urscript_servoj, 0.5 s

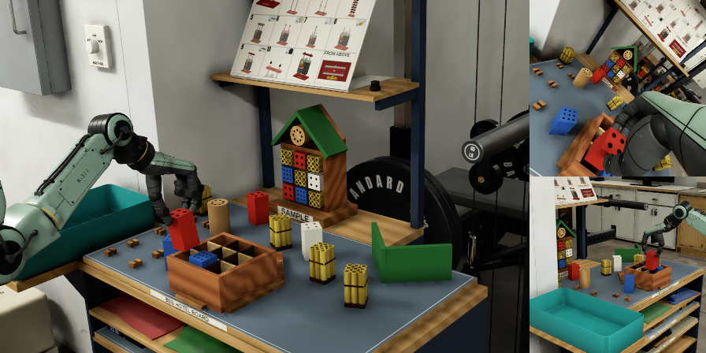R joints -7 -3 121 -13 -77 8, 560 27 906, 9 -10 -99, 99 -8 10, 39, tips 19 25 149, 31 84 150, 8 84 150, -14 52 68. Torso joints 687. Base. Camera -445 -1082 1473, 72 61 -32, 63 -77 -6
servoj([-0.1242, -0.0450, 2.1147, -0.2192, -1.3490, 0.1454])
rq_move(168)
set_thumb([0.019, 0.025, 0.149])
set_index([0.031, 0.084, 0.150])
set_middle([0.008, 0.084, 0.150])
set_ring([-0.014, 0.052, 0.068])
set_torso([0.687])
set_base([0.000, 0.000, 0.0000])

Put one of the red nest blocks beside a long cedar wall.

servoj([-0.1185, -0.0504, 2.1120, -0.2260, -1.3313, 0.1389])
rq_move(201)
set_thumb([0.021, 0.041, 0.146])
set_index([0.029, 0.077, 0.149])
set_middle([0.007, 0.075, 0.148])
set_base([0.000, 0.000, -0.0003])
